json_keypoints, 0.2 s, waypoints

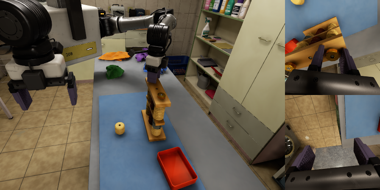R 523 -334 315, 0 0 -100, 59 81 0, 94. L 552 60 234, 0 0 -100, -30 95 0, 39. Camera 878 -426 553, -50 64 -58, 76 65 5
{"right": {"points": [523.2, -333.5, 435.2, 490.1, -380.2, 315.2, 556.9, -287.8, 315.1]}, "left": {"points": [552.2, 59.5, 354.2, 543.1, 87.8, 234.2, 560.9, 31.3, 234.2]}}

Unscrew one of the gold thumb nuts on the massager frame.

{"right": {"points": [523.3, -333.6, 435.2, 490.1, -380.1, 315.3, 557.0, -287.9, 315.2]}, "left": {"points": [552.2, 59.2, 354.1, 557.0, 88.5, 234.2, 547.2, 30.2, 234.1]}}
